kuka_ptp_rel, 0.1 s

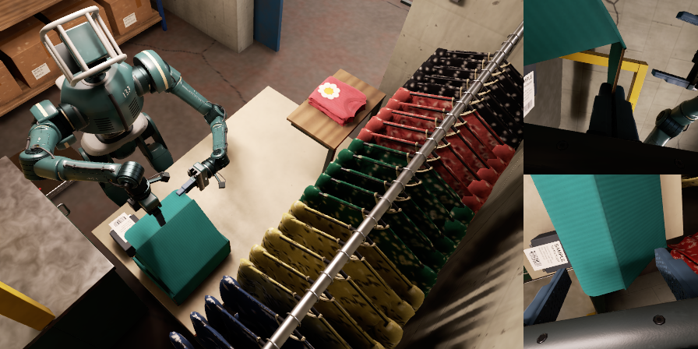R joints 121 20 -110 64 116 -91 -55, 569 -135 377, 10 1 -99, 99 9 10, 95. L joints 39 28 -38 93 119 -49 22, 509 -1 272, 13 -99 0, -4 -1 100, 2. Torso joints 424. Base. Camera 1206 -268 1501, -39 37 -84, 66 75 3

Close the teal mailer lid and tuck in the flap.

R: PTP_REL {A1 0.00, A2 -0.02, A3 0.01, A4 -0.05, A5 0.01, A6 -0.03, A7 -0.02}
L: PTP_REL {A1 0.00, A2 -0.07, A3 0.11, A4 -0.05, A5 -0.15, A6 -0.13, A7 0.00}
L: GRIP(0.0)
